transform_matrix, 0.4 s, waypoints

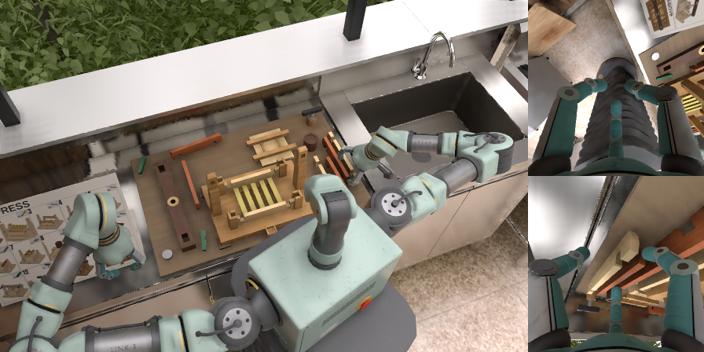R 334 -444 60, 37 2 -93, 25 96 13, 83, tips 0 -50 147, 43 25 147, -43 25 147. L 332 336 307, 0 0 -100, 96 -27 0, 31, tips 0 23 147, 20 -12 147, -21 -12 146. Base. Camera -245 350 1352, 46 -34 -82, -59 -81 0
right matrix: -0.892 0.254 0.373 0.334 0.283 0.959 0.024 -0.444 -0.352 0.127 -0.927 0.060; gripper: 0.083; thumb: 0.000 -0.050 0.147; index: 0.043 0.025 0.147; middle: -0.043 0.025 0.147
left matrix: 0.274 0.962 0.000 0.332 0.962 -0.274 0.002 0.336 0.002 -0.001 -1.000 0.307; gripper: 0.031; thumb: 0.000 0.023 0.147; index: 0.020 -0.012 0.147; middle: -0.021 -0.012 0.146
base: 0.000 0.000 0.000

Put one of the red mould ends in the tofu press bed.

right matrix: -0.892 0.259 0.372 0.353 0.286 0.958 0.019 -0.448 -0.351 0.124 -0.928 0.051; gripper: 0.084
left matrix: 0.273 0.962 0.005 0.331 0.962 -0.273 0.001 0.337 0.002 0.004 -1.000 0.307
base: 0.000 0.000 0.001
